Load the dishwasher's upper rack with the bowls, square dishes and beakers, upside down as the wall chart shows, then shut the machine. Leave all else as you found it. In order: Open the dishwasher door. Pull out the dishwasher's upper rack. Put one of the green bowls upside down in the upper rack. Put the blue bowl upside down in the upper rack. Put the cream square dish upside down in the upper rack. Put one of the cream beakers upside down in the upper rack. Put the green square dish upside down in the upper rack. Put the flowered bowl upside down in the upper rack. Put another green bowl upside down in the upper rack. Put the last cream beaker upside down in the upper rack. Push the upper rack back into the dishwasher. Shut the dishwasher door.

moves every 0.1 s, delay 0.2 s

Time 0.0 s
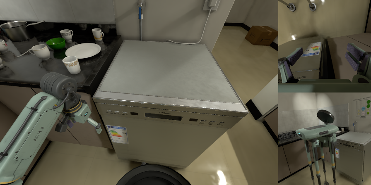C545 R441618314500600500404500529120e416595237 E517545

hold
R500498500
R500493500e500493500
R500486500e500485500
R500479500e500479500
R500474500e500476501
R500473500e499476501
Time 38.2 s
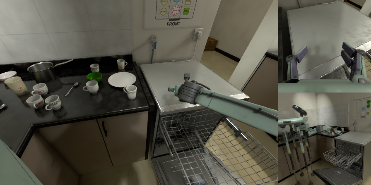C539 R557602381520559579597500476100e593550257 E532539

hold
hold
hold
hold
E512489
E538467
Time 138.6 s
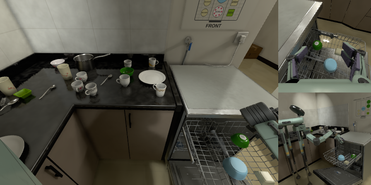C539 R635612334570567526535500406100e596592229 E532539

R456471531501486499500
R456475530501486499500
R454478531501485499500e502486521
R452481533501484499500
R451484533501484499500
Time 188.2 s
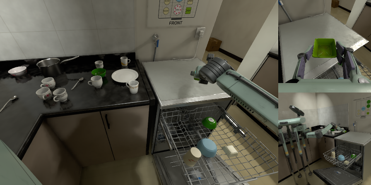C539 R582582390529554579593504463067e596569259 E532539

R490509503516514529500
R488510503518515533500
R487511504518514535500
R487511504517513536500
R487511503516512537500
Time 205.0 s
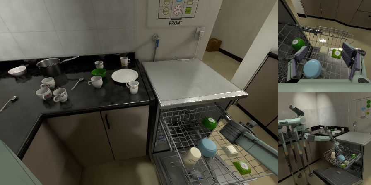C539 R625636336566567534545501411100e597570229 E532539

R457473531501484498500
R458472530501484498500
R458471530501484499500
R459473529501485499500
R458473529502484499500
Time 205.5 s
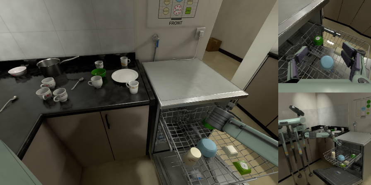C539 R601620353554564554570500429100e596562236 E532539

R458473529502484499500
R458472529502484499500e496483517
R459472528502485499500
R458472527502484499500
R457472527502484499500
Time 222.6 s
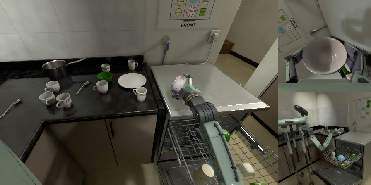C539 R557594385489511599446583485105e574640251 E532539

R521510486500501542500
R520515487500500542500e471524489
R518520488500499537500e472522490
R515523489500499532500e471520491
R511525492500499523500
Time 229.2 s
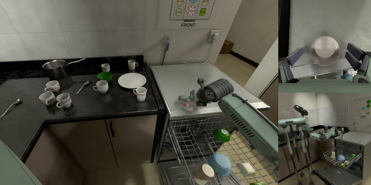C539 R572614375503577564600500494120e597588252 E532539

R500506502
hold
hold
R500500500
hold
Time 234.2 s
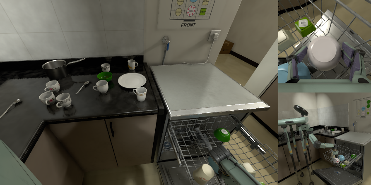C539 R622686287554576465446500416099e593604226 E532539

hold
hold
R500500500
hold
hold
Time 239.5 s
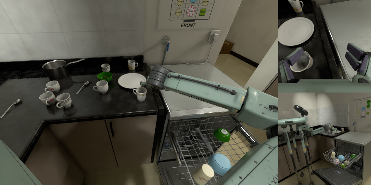C539 R514598392501567575600502497120e583555286 E532539

R450504529501483500500
R449504528501484500500e477508532
R448503527502484500500e474505531
R448502525502484500500
R448501522501484500500
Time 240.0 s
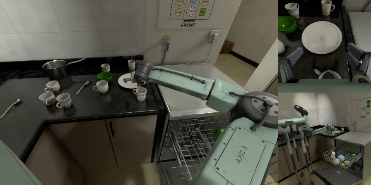C539 R490599406481565573597501524120e571558304 E532539

R446499520501485500500
R446498519501485500500e467504526
R446498518501485501500e465500524
R451497516502487501500e467502521
R458498513501489500500e469504518
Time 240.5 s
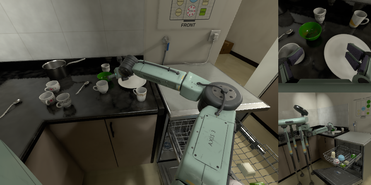C539 R461598416461564566586501550120e554561318 E532539

R468498510501492500500
R480499507501495500500
R492500504
R498501501500499501500
hold
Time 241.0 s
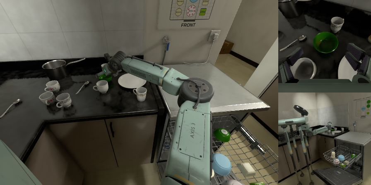C539 R446597421452563561579500562120e543563324 E532539

hold
R498503504
R495507509
R491513515
R488516519
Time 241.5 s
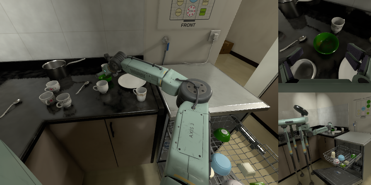C539 R445598423452563561579500562120e542564325 E532539

R487518521
R487517520
R489514515
R492510510500500500478
R495506507e492500501
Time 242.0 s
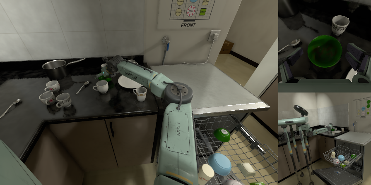C539 R439607432452563561579501562120e531571330 E532539

R498503504e495497501
Re499500500
hold
hold
R499500500
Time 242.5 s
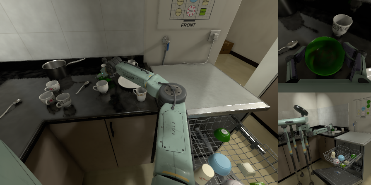C539 R437609434452563561579501562101e528572331 E532539

hold
hold
R501499500
R501498500
R500492500
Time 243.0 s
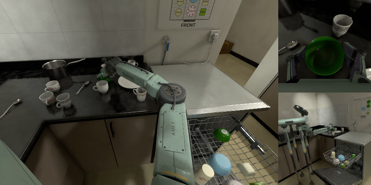C539 R437609434452563561579501562101e528572331 E532539

R500485500
R500478500
R500475500
R500479500
R500485500
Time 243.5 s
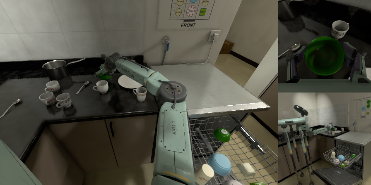C539 R437599434452563561578500562101e528569331 E532539

R500492500
hold
hold
hold
hold
R506496499501501500500e506494498
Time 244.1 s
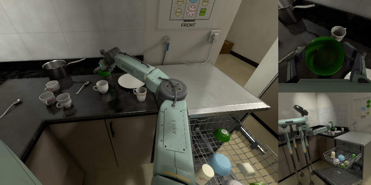C539 R437596434452563561579501562101e527567330 E532539

R514492498500502500500e511490496
R527484497500503500500
R536479495500504500500
R545476494499506501500
R549475492499507502500e536485483
R553477490498509505500e540486479
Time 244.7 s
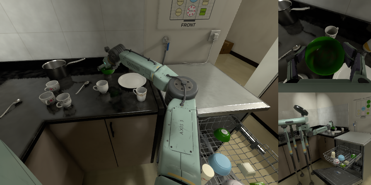C539 R452588432456563564583501556101e539561326 E532539

R553480489497512508500e539489477
R554485487496515513500e542494473
R554489486496518518500
R554492485495522523500
R553496484494524528500e542510466
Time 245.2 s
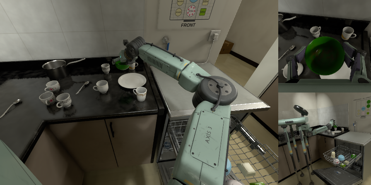C539 R481578426461558572592520534101e561557313 E532539

R553498482494525532500e541514463
R552500481495525534500
R550500480495525535500
R550500480495524537500
R548499479496522537500
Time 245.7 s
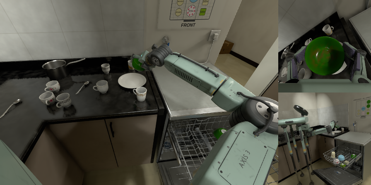C539 R509577416467544583570571491101e582567293 E532539

R549500478497522538500
R546500478498521538500
R545500478498519539500
R545501477499518541500
R543503477501516540500e494560469
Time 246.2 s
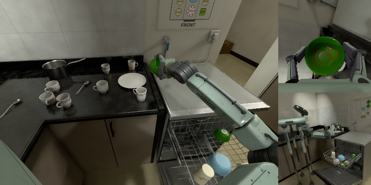C539 R534576404476528593501596471101e591594275 E532539

R542508476502515540500e487563469
R542514475502514541500e479566470
R541520475503513541500e469568471
R539526475504511541500e461567471
R537533474505509540500e452565470
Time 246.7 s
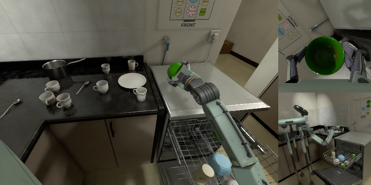C539 R554580392486512598435574482101e583627259 E532539

R534537475506508538500e447558473
R529539477506506534500
R524539481505504528500
R518537486504503521500
R511532492502502513500
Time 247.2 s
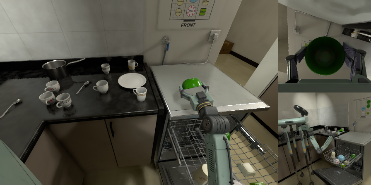C539 R572598378498496600401517499101e556656245 E532539

R505528497501501506500
R501523500500500502500
R500516500
R500510500
R500505500
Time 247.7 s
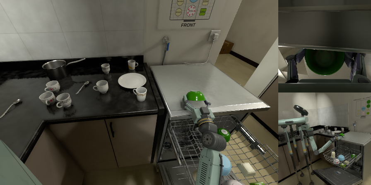C539 R577613375502492600400500502101e543662242 E532539

hold
hold
hold
R500500500500500500519
hold
hold
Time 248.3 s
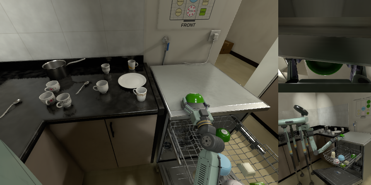C539 R577615375502493600400500502101e542663242 E532539

hold
hold
hold
hold
hold
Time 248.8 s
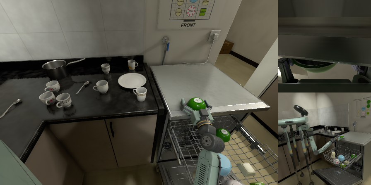C539 R577615375502493600400500502120e542663242 E532539

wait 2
R500498498499500498495
R500494495499501496500
R500488488498501492500
R500482482496501487500
R500478478494501480500e521490486
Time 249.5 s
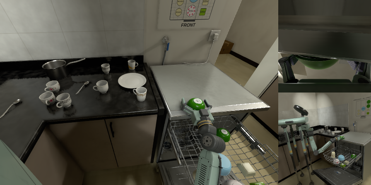C539 R577612373502494600400506502115e543662241 E532539

R499477477492500474500
R499480481491498469500
R499485487489496464500
R499490492488495460500
R499492495487494457500
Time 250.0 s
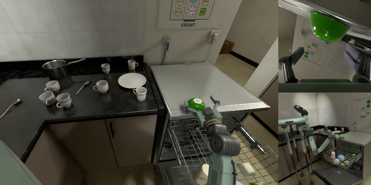C539 R576602362501509600416554496115e559653233 E532539

R499493496486493456500e549448486
R499493496486493456500e546444489
R499494497486492458500
R499496498486490457500
R499498500486487459500
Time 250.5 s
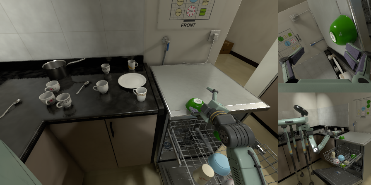C539 R576598360506532595481593470115e583626226 E532539

R499501501486484460500
R499503502484480462500
R499506504483478464500
R499506505483477464500
R499506504483477463500
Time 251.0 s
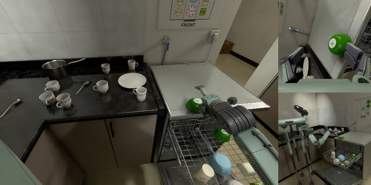C539 R575598361508550586550573453115e595595226 E532539

R499506504484478464500
R499505503485480468500e501451517
R500504503488484475500
R500502502492489483500
R500502501495494490500
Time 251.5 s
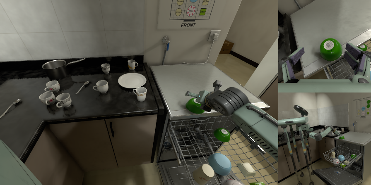C539 R575601363514567573594514470115e597569234 E532539

R500501500498497496500
R500500500
hold
hold
R502505502
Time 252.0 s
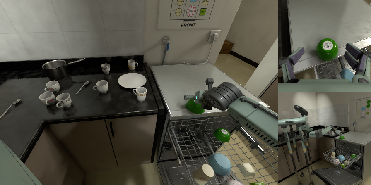C539 R575602363516569570598500478115e597566236 E532539

R505510504
R507517508
R508522510
R507523511
R505521510
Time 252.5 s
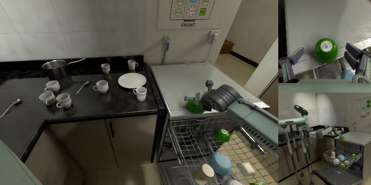C539 R577609366516570570598500478115e598570238 E532539

R503517508
R502510505
R501505503
R500501501
hold
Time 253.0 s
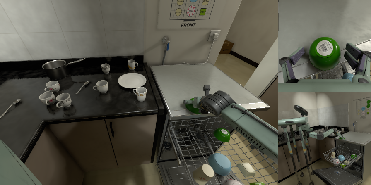C539 R579616370516569570597500478115e598575241 E532539

R500500500500500500477
R500500500
hold
hold
hold
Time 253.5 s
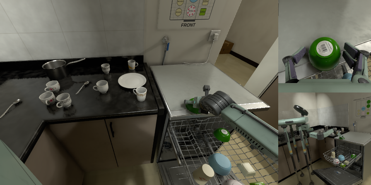C539 R579616370516569570597500478096e598575241 E532539

hold
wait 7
R500496500
R500492500
R500486500
R500482500
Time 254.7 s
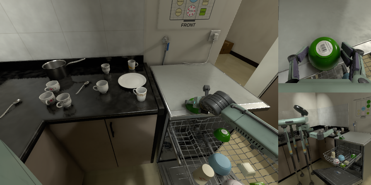C539 R579615370516569570597500478096e598574241 E532539

R500483500
R500487500
R500493500
hold
hold
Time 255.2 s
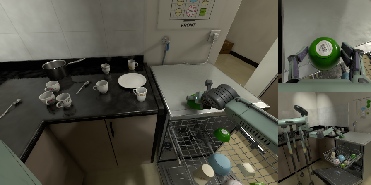C539 R579607370516569570597500478096e598570241 E532539

hold
R505501494500501500500
R511501487500502500500e499497485
R520502477500503500500
R527503469500505500500
R534504462500506500500
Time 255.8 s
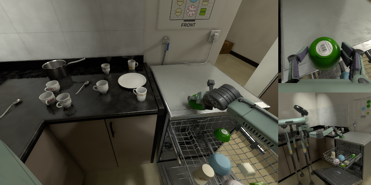C539 R582607366517569570597500476096e597570235 E532539

R537504459500506500500
R539509462499506500500
R540515468499506500500e491507469
R541524478500506500500e493511477
R542531486500506500500e497518489
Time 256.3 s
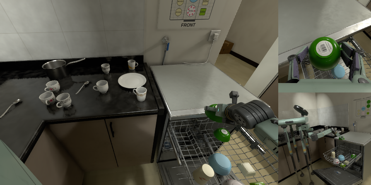C539 R601611347525570568594500466096e593574214 E532539

R542538492500506500500
R542539496500506500500
R542542497500506500500
R541540498500506499500
R541541497500506499500
